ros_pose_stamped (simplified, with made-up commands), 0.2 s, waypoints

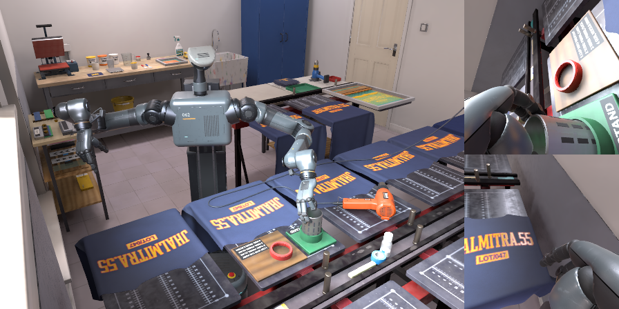R 392 -406 301, -22 33 -92, 93 -22 -31, 71, tips 17 -13 122, 29 105 124, 6 44 75, -13 40 67. L 558 434 116, 25 37 -90, -84 55 0, 67, tips 13 -6 123, 27 -88 125, 6 -90 124, -14 -43 56. Base. Camera 1681 110 937, -90 2 -44, 3 100 -2
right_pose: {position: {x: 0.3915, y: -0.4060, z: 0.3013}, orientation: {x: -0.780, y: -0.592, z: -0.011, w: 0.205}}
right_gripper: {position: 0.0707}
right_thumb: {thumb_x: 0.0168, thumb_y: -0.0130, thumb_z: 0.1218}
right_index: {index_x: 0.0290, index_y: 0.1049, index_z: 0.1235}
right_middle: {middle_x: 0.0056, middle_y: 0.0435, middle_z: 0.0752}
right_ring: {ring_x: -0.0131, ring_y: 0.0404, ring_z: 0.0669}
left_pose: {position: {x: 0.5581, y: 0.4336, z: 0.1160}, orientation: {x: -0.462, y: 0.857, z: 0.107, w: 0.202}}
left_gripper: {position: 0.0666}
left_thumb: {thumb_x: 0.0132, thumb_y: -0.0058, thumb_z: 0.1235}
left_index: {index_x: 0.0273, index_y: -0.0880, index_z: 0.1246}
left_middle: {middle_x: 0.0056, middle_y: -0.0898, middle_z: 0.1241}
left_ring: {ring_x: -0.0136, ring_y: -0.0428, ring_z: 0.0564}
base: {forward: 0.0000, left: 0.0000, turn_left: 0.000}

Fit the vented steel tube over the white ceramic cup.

right_pose: {position: {x: 0.3950, y: -0.4039, z: 0.3012}, orientation: {x: -0.780, y: -0.591, z: -0.009, w: 0.205}}
right_gripper: {position: 0.0708}
right_thumb: {thumb_x: 0.0168, thumb_y: -0.0127, thumb_z: 0.1219}
right_index: {index_x: 0.0291, index_y: 0.1050, index_z: 0.1235}
right_middle: {middle_x: 0.0056, middle_y: 0.0441, middle_z: 0.0754}
right_ring: {ring_x: -0.0130, ring_y: 0.0404, ring_z: 0.0668}
left_pose: {position: {x: 0.5561, y: 0.4346, z: 0.1029}, orientation: {x: -0.459, y: 0.862, z: 0.109, w: 0.187}}
left_gripper: {position: 0.0517}
left_thumb: {thumb_x: 0.0202, thumb_y: -0.0532, thumb_z: 0.1127}
left_index: {index_x: 0.0255, index_y: -0.0650, index_z: 0.1226}
left_middle: {middle_x: 0.0056, middle_y: -0.0670, middle_z: 0.1195}
left_ring: {ring_x: -0.0135, ring_y: -0.0429, ring_z: 0.0564}
base: {forward: 0.0000, left: 0.0000, turn_left: -0.001}
